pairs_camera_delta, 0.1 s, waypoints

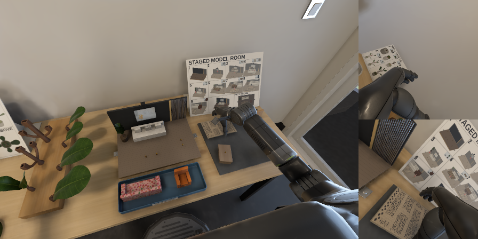R 204 21 803, 4 60 80, -28 -76 59, 96, tips 15 -18 120, 21 111 121, 4 111 123, -13 112 119, -28 109 99. L -533 141 256, 35 -80 49, 94 29 -19, 96, tips 15 12 123, 21 -106 124, 4 -106 125, -13 -107 122, -28 -104 102. Base. Head -14 50. Camera 665, 0 -64 -77

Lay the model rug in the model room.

R: position x=+3 y=+0 z=+3 rotation rx=+0.1 ry=+0.5 rz=+0.6 grip=-1 thumb thumb_x=+0 thumb_y=+0 thumb_z=+0 index index_x=+0 index_y=+0 index_z=+0 middle middle_x=+0 middle_y=+0 middle_z=+0 ring ring_x=+0 ring_y=+0 ring_z=+0 | L: position x=-1 y=+0 z=+1 rotation rx=-0.1 ry=+0.0 rz=+0.0 | base forward=+0 left=+0 turn_left=+0.0
